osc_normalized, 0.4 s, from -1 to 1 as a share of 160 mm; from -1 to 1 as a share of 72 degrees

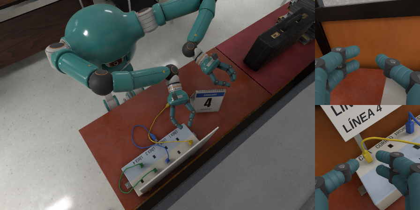R 661 82 108, 90 -27 -34, -38 -87 -32, 23, tips 0 -20 145, 12 19 147, -12 20 147. L 613 357 163, 95 28 -14, 26 -95 -15, 22, tips 0 20 145, 12 -19 146, -12 -19 147. Base. Camera 839 -189 844, -38 27 -89, 54 84 2

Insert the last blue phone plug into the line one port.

[-0.112, -0.218, 0.039, 0.517, 0.088, -0.246, 0.76, 0.000, 0.016, 0.000, 0.000, -0.021, 0.000, 0.000, -0.024, 0.001, 0.000, 0.000, 0.000, 0.000, 0.000, 0.000, 0.66, 0.000, 0.000, 0.000, 0.000, 0.000, 0.000, 0.000, 0.000, 0.000, 0.000, 0.000, 0.000]
